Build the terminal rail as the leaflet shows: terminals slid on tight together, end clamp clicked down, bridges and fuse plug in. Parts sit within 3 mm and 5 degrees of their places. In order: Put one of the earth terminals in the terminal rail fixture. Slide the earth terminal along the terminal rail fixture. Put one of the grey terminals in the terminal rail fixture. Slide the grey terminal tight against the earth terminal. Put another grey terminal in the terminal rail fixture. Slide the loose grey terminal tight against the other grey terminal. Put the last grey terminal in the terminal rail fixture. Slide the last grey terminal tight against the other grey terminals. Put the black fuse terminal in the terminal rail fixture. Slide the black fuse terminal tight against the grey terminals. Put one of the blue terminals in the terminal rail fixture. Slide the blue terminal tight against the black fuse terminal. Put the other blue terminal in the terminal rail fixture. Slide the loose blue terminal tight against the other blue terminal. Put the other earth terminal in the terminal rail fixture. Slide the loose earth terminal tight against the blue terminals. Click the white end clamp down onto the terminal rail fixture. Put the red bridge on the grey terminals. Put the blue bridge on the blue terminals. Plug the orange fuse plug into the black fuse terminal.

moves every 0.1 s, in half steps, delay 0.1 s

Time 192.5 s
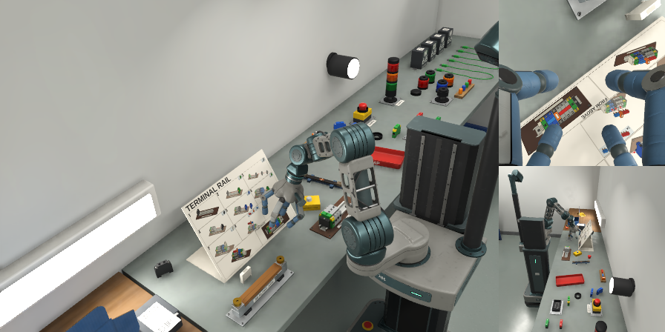C534 R498771566461592491416469545076t500453657i548500657m500548657r453500657e553672522

R503500501
hold
B501500500
B509500499
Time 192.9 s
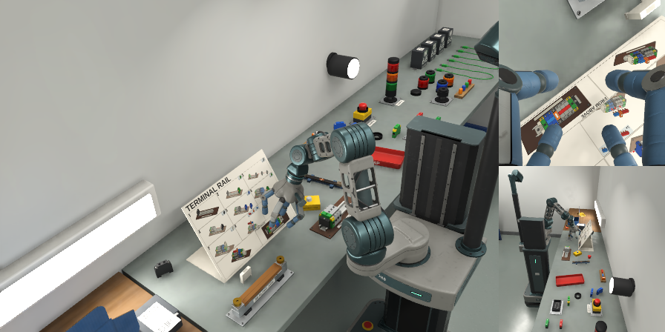C534 R498771566461592491416469545076t500453657i548500657m500548657r453500657e553672522

B524500498
B539500496
B547500495
B549500494
